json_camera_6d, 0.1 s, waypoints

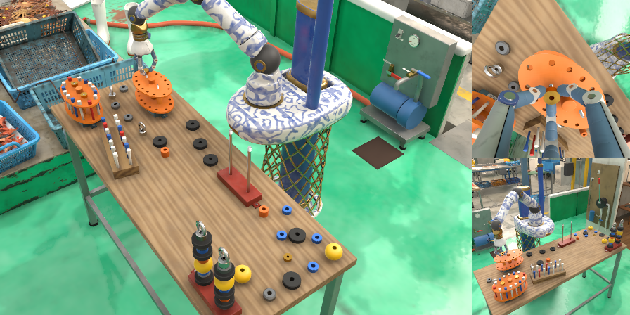R -389 -375 2149, 1 75 66, 77 41 -48, 22, tips 0 -18 146, 17 10 146, -17 10 146. Base. Camera 1326, 1 -74 -67
{"arm": {"position": [-0.389, -0.375, 2.149], "rotation": [0.637, -0.515, 0.574, 0.771, 0.414, -0.484], "gripper": 0.022, "thumb": [0.000, -0.018, 0.146], "index": [0.017, 0.010, 0.146], "middle": [-0.017, 0.010, 0.146]}, "base": [0.000, 0.000, 0.000]}

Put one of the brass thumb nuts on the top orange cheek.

{"arm": {"position": [-0.389, -0.376, 2.151], "rotation": [0.634, -0.517, 0.575, 0.773, 0.411, -0.482], "gripper": 0.008, "thumb": [0.000, -0.008, 0.142], "index": [0.003, 0.003, 0.140], "middle": [-0.005, 0.001, 0.140]}, "base": [0.001, 0.000, 0.000]}
